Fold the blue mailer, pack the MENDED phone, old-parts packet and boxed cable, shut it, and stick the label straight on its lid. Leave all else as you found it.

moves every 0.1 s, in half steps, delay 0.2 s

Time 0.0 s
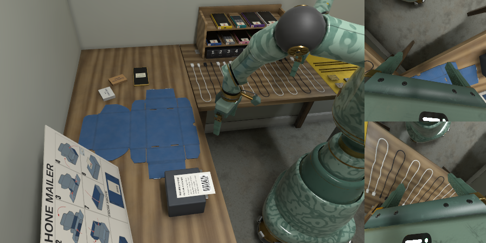C545 R631654483501600500443500418110e670579542 L545668413499600499443499418110e563556372

hold
B500500504
B501501515
B503502530
L499500497 B504504544
B505505555
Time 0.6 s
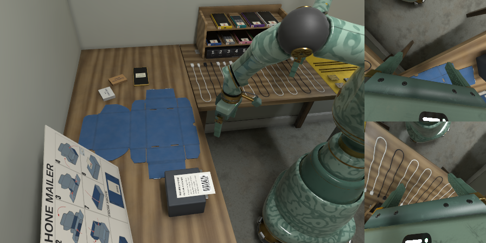C545 R629654482501600500445500416110e668579541 L545668409499600499445499416110e564556370

R501498498 B506505565
B506505571
B506506574
B506506572
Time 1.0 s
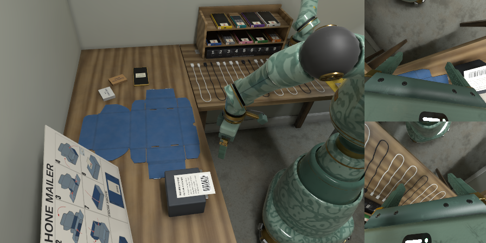C545 R615654471501600500460500408110e646579537 L546668385500600499460499408110e570556351

B506506569
B505505562
B504504552
B503503539
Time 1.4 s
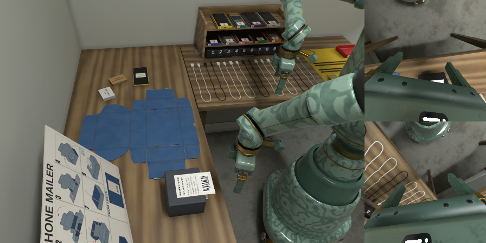C545 R602654454501600500480500402110e617579525 L552668355500600499480499402110e583556327

R502500501 B502502524
B501500510
B502500504
B505499506
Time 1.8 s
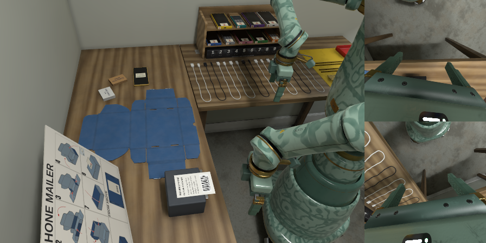C545 R597654445501600500490501400110e603579516 L557668342500600500490500400110e592556315

B509499512
B512499518
B515499523
B518498526
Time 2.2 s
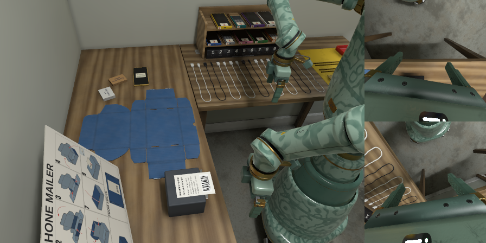C545 R593654444501600500493500400110e599579514 L557668340500600499493499400110e593556314

B520498530
B522498534
B524498536
B526498538
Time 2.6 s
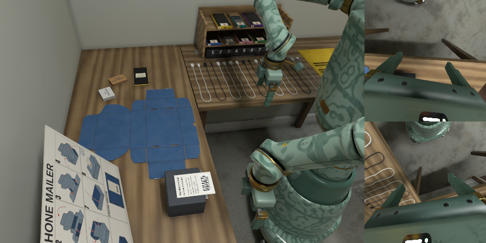C545 R583654438501600500501500400110e584579509 L555668332500600499501499400110e593556309

B526499539
B526499540
B527498541
B527498540
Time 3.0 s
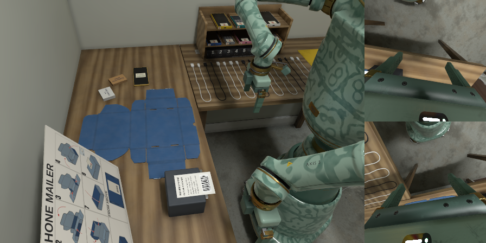C545 R570654429501600500513500401110e563579500 L554668320500600499513499401110e595556302

B526498539
B524498537
B522498534
B521498531
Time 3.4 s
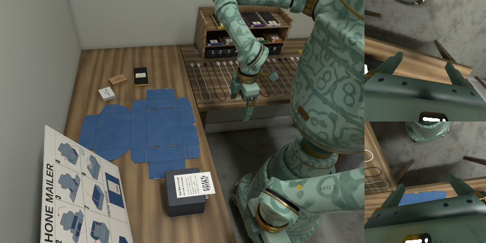C545 R558654418501600501524500403110e542579487 L555668308500600499524499403110e597556294

B518499527
B515499523
B512499519
B509499514
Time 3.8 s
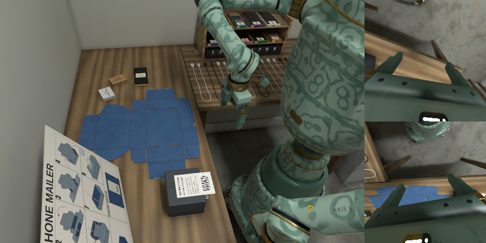C545 R550654409501600501533500405110e527579476 L557668299500600499533499406110e600556289

B506499508
hold
hold
hold
